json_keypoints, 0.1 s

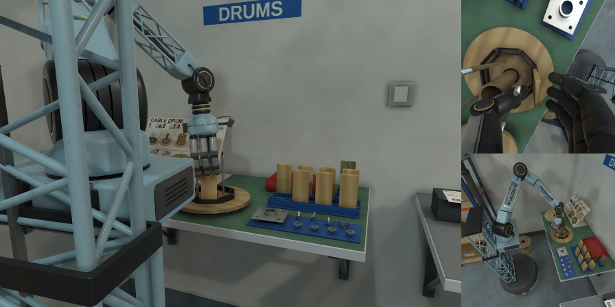R 603 25 971, -5 -12 -99, -96 -27 8, 35, tips 0 -31 175, 30 27 177, 0 27 178, -30 27 178. Base. Camera -392 -372 1231, 93 30 -20, 30 -95 -1
{"arm": {"points": [609.0, 39.6, 1089.6, 629.3, 33.0, 968.4, 576.6, 17.9, 972.8], "thumb": [0.0, -31.3, 175.3], "index": [30.3, 26.7, 177.4], "middle": [0.0, 27.0, 178.1], "ring": [-30.3, 27.0, 177.7]}, "base": [0.0, 0.0, 0.000]}

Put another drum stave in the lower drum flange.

{"arm": {"points": [609.0, 40.8, 1096.5, 629.0, 34.2, 975.3, 576.9, 19.3, 979.7], "thumb": [0.0, -29.7, 175.8], "index": [30.3, 27.8, 177.9], "middle": [0.0, 27.3, 178.1], "ring": [-30.3, 27.1, 177.7]}, "base": [-0.1, 0.0, 0.000]}
